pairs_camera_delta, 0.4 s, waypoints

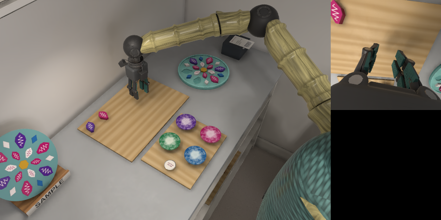R -116 -86 1330, 1 68 73, 71 -52 47, 47. Base. Camera 1823, 0 -68 -74

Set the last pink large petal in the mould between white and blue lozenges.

position x=-144 y=+61 z=-34 rotation rx=+0.3 ry=-3.8 rz=-3.6 | base forward=+0 left=+0 turn_left=+0.0
